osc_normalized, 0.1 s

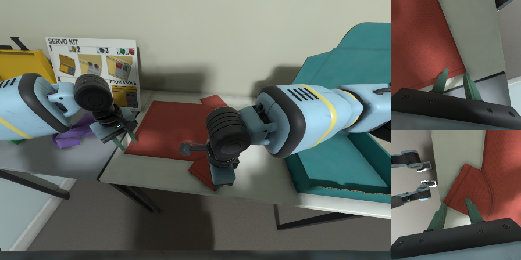R 386 -59 34, -1 -1 -100, 100 8 -1, 44. L 507 245 40, 0 1 -100, -74 68 0, 36. Base. Head 0 49. Camera 231 0 425, 66 0 -75, 0 -100 0

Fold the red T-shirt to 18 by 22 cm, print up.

[0.002, 0.004, -0.017, 0.000, 0.000, 0.000, 0.20, 0.002, 0.003, -0.015, 0.000, 0.000, 0.000, 0.34, 0.000, 0.000, 0.000, 0.000, 0.000]
